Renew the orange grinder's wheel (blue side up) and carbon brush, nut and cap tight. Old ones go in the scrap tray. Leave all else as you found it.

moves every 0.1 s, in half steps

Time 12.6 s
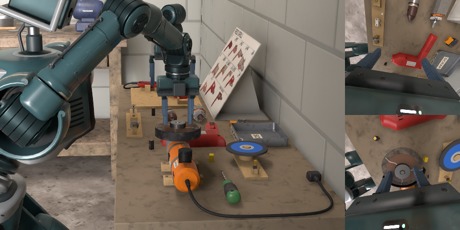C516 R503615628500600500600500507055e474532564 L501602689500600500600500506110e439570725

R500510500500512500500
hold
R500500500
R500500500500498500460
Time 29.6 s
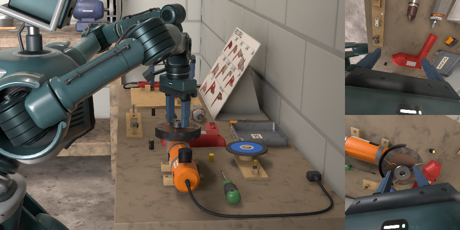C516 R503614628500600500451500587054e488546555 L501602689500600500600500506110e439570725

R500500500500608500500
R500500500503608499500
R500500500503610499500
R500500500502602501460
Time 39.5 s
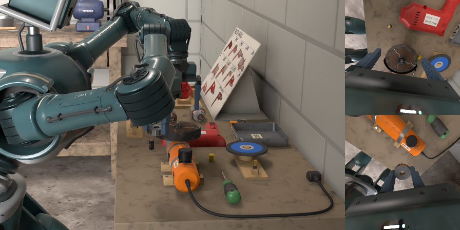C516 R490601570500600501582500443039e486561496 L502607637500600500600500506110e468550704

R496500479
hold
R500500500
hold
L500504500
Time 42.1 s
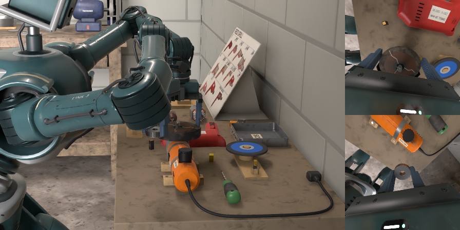C516 R489601568500600500582500443039e485562494 L504619635500600501600500505104e472554702

L502474501
L505460503498496499500
L512456507498490499500
L538464526500474500500
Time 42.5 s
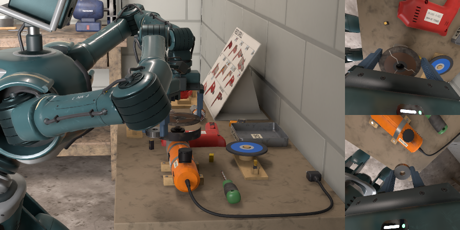C516 R489601568500600500582500443039e485562494 L506611635500600500600500509104e471552703

L563482543500458500500
L579492555500446500500e500500500
L583498560500442500500e506498494
L584498558500442500500
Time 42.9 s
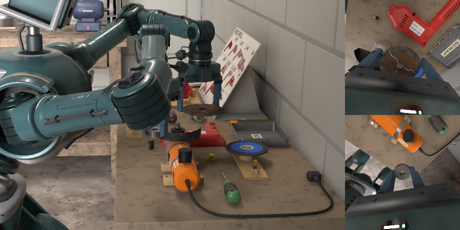C516 R489601568500600500582500443039e485562494 L519609645499600500592501540104e471552702

L588500560501440498500
L588502560501440498500
L586504559501440498500
L585512556501442498500e533508469
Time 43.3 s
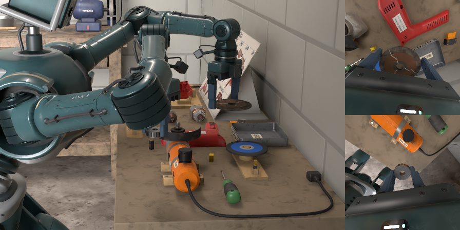C516 R489601568500600500582500443039e485562494 L541609660499600500559500580104e476554698

L580520553501444498500e536512463
L571530548501446498500e538522464
L561542542501452498500e536528468
L547554531501456498500e532532475
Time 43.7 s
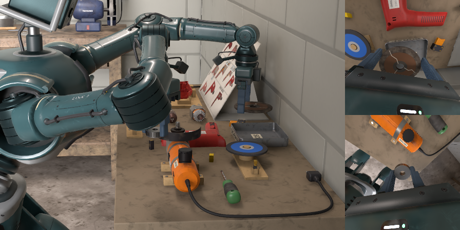C516 R489601568500600500582500443039e485562494 L557616670499600500523500597104e484559691

L533560520501458498500e522532483
L520554510500466500500e516530489
L510542503500476500500e510522495
L504524500499486497500e502508501
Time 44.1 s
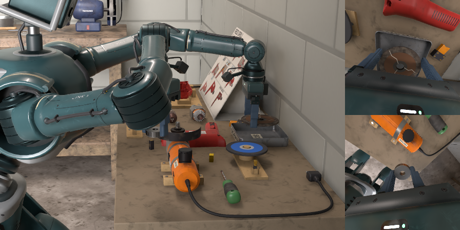C516 R489601568500600500582500443039e485562494 L562628673499600500497500600104e488565688

L500508500
hold
hold
hold
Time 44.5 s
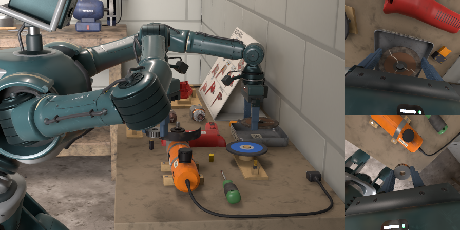C516 R489601568500600500582500443039e485562494 L562629673500600500495500600104e488565688

L501514498
L503528499502498501500
L503536499
L500538500500500500500
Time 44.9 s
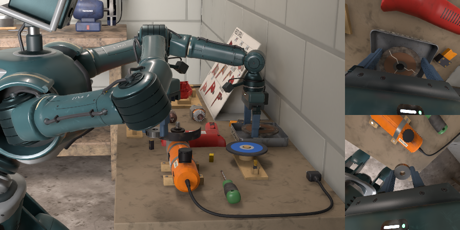C516 R489601568500600500582500443039e485562494 L562635673499600501494499600104e489568687

L500530500
L500520500
hold
L500502500
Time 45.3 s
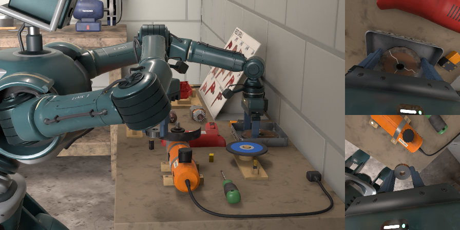C516 R489601568500600500582500443039e485562494 L562639673500600500494500600104e489570688

hold
hold
L499500502500500500510
hold
hold
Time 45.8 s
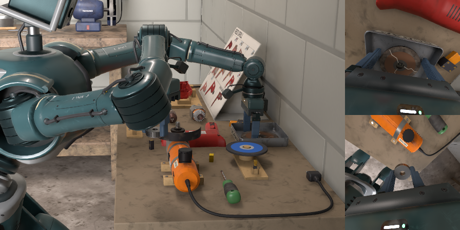C516 R489601568500600500582500443039e485562494 L562639673500600500494500600110e489570688

hold
L498492499
L494478499
L492460498
L495442497e493468500
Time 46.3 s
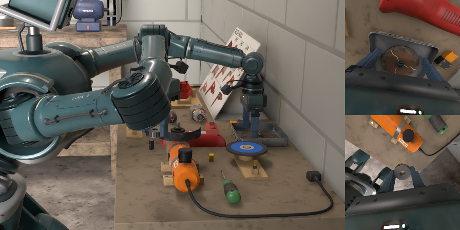C516 R489601568500600500582500443039e485562494 L561634673500600500494500600110e488568689

L495438492500510500500e492466498
L494444482500524500500e496472495
L490456470499532502500
L487466459500536500500
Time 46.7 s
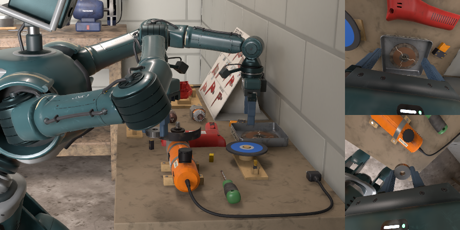C516 R489601568500600500582500443039e485562494 L559622669500600500509500600110e487561688

L486478454500536500500
L485486451500534500500
L484492448500534500500
L484496448500534500500e502488489
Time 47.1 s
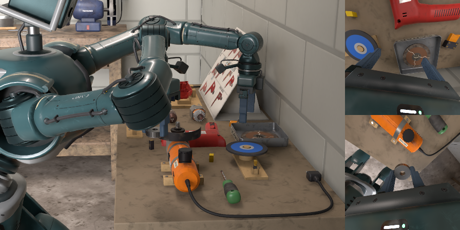C516 R489601568500600500582500443039e485562494 L556619659500600501535499594110e486559688

L483498447499536502500
L484498448499534502500
L483498447500534500500
L483500447500536500500
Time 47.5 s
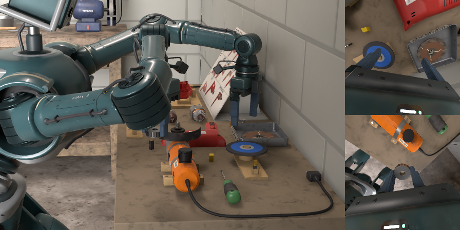C516 R489601568500600500582500443039e485562494 L552618647499600501559500581110e487558685

L484500448498536499500
L484504448500534500500e506494483
L485506451500532500500
L489510461500528500500
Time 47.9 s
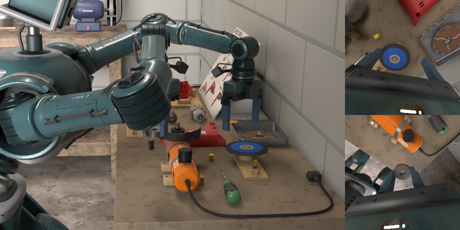C516 R489601568500600500582500443039e485562494 L549619636500600501578500562110e489557681

L492512474499518502500
L497508489499508502500
L498502499500502500500
hold
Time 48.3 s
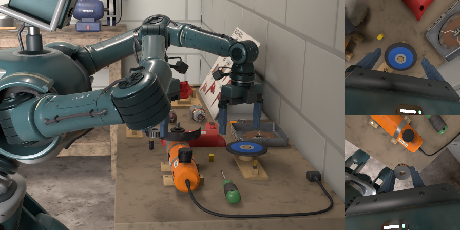C516 R489601568500600500582500443039e485562494 L547621632499600501584500555110e490558680

hold
hold
L501520503
L499540506
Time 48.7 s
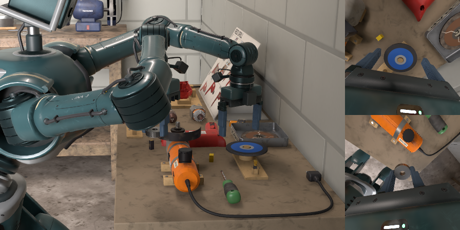C516 R489601568500600500582500443039e485562494 L547624633499600501584500555110e490558680

L500548504498500499500
L502546501e503514502
L503536495
L506520490
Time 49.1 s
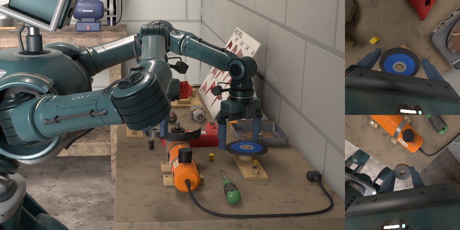C516 R489601568500600500582500443039e485562494 L548632632500600500584500555110e491562681

L504508493
L502504497
hold
L500500500500500500460
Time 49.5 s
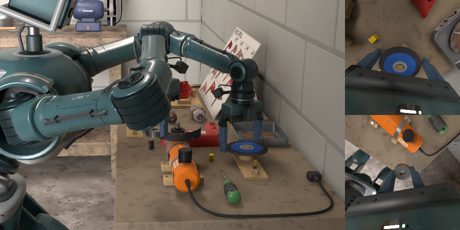C516 R489601568500600500582500443039e485562494 L548633632500600500584500555109e491563680

L500498500500500500460
L500498500500500500460
L500498500500500500490
L500498500500500500490
L500500500500500500490
L500500500
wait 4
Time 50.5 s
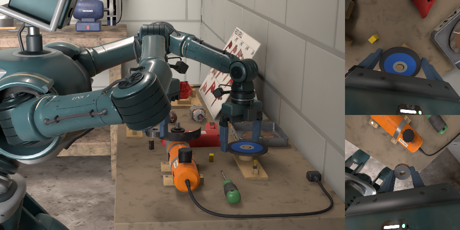C516 R489601568500600500582500443039e485562494 L548633632500600500584500555104e492563680

L500488500
L500474500
L500452500500504500500
L496434500498508499500
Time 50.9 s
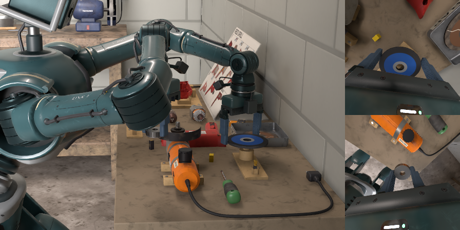C516 R489601568500600500582500443039e485562494 L548628632500600500584500554104e491561680

L486422501498514499500
L473426502500520500500e480462514
L461438502500522500500e473462521
L445456502500520500500
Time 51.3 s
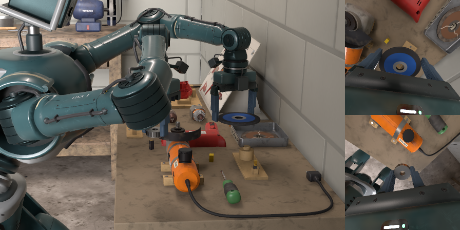C516 R489601568500600500582500443039e485562494 L541611632500600499592500540104e486553683

L430474504500520500500
L417486506500522500500
L408494505500526500500e459490548
L404498505501526503500e459492545
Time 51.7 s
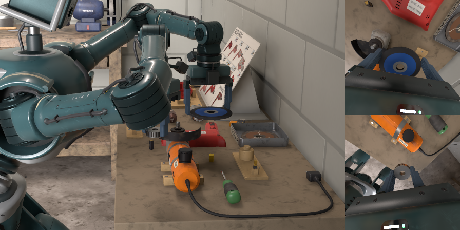C516 R489601568500600500582500443039e485562494 L522608633501600500597499523104e478550694

L405500506501526503500e462498543
L414504504500524500500e466502538
L433510502500518500500e476506528
L460514501499512502500e488508516
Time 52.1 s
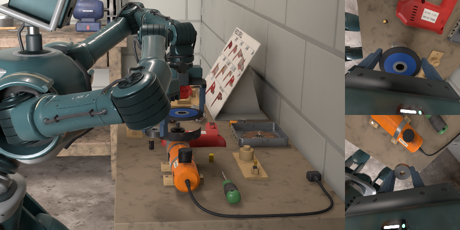C516 R489601568500600500582500443039e485562494 L506609635501600500600499507104e471551702

L483512501
L495506501
hold
hold
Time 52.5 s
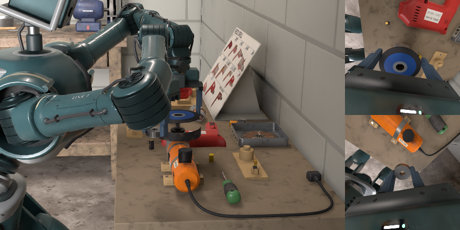C516 R489601568500600500582500443039e485562494 L504611635500600500600500506104e470551703

L500512500
L499524497
L499530497502500501500
L500530500
